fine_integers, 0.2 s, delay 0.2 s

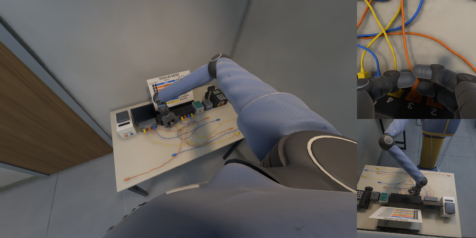R 741 -226 26, 4 -26 -97, 0 97 -26, 0, tips 0 -13 160, 15 3 160, -15 11 161. Base. Camera 127 -34 938, 56 -23 -79, -38 -92 0
74066,-22644,2565,-102,30736,-3997,0,0,-1276,15952,1517,277,16009,-1517,1081,16076,0,0,0

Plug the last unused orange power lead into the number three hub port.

75418,-22643,2661,-56,30714,-3990,0,0,602,14650,1517,-1099,15108,-1517,-593,15176,6,1,1
